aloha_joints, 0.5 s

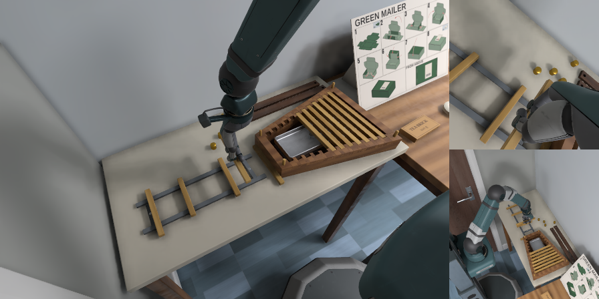R joints -20 41 109 26 29, 475 182 78, -55 12 -83, 82 -12 -56, 0, tips 29 62 107, 20 42 64, 5 41 112. Torso joints 686. Base. Camera 142 357 594, 58 -25 -78, -49 -87 -9
[-0.348, 0.712, 1.907, 0.460, 0.512, 0.00, 0.029, 0.062, 0.107, 0.020, 0.042, 0.064, 0.005, 0.041, 0.112, 0.686, 0.000, 0.000, 0.000]

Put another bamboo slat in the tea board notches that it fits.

[-0.124, 0.636, 2.025, 0.428, 0.274, 0.00, 0.022, 0.064, 0.106, 0.020, 0.042, 0.064, 0.005, 0.041, 0.111, 0.686, 0.000, 0.000, 0.000]
